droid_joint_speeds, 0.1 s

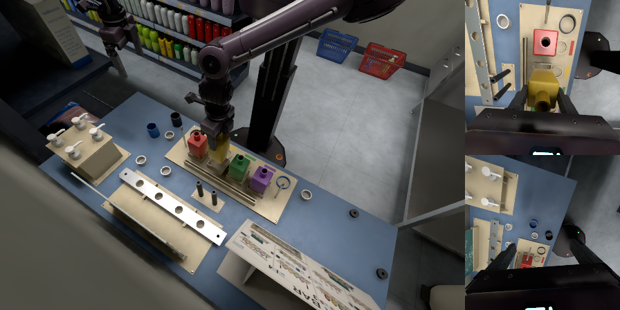R joints 129 54 -137 107 -70 17 -154, 465 -312 300, 0 0 -100, -93 -36 0, 110. L joints 101 8 -127 86 -55 13 -102, 489 39 166, -1 1 -100, -100 1 1, 56. Torso joints 892. Base. Camera 825 272 719, -48 -25 -84, -53 85 4

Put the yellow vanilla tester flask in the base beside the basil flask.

[0.00, -0.01, 0.00, 0.00, 0.00, 0.00, 0.01, 0.00, -0.16, -0.08, -0.06, -0.16, 0.08, -0.06, -0.04, 0.58, -0.001, 0.000, 0.000, 0.00]
